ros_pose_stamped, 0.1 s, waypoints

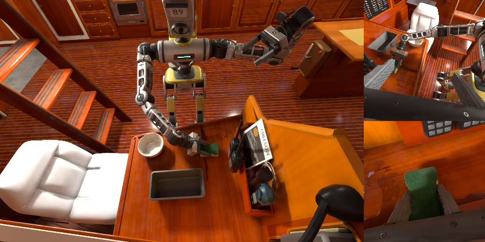R 573 105 820, 5 82 -57, 100 -7 -1, 48. L 339 277 1214, 18 -81 -56, -98 -17 -8, 110. Camera 961 -15 1617, -59 -2 -81, 3 100 -4
right_pose: {position: {x: 0.5729, y: 0.1046, z: 0.8198}, orientation: {x: -0.650, y: -0.604, z: -0.336, w: 0.317}}
right_gripper: {position: 0.0479}
left_pose: {position: {x: 0.3392, y: 0.2766, z: 1.2140}, orientation: {x: 0.664, y: -0.582, z: 0.379, w: 0.275}}
left_gripper: {position: 0.1100}

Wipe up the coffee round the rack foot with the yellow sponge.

right_pose: {position: {x: 0.5647, y: 0.1045, z: 0.8177}, orientation: {x: -0.650, y: -0.605, z: -0.335, w: 0.314}}
right_gripper: {position: 0.0457}
left_pose: {position: {x: 0.3398, y: 0.2768, z: 1.2137}, orientation: {x: 0.664, y: -0.582, z: 0.379, w: 0.276}}
